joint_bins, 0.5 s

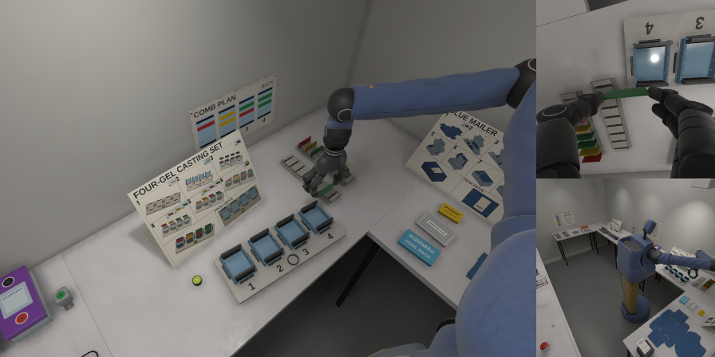R joints 109 59 -120 117 -77 0 62, 644 -420 137, 0 -6 -100, 12 99 -6, 75, tips 0 -46 177, 15 45 178, -15 57 178. Torso joints 726. Base. Camera 196 169 1001, 51 -38 -77, -55 -83 5

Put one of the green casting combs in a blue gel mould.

111 112 127 136 139 112 159 100 128 128 128 128 128 128 128 128 128 128 128 128 128
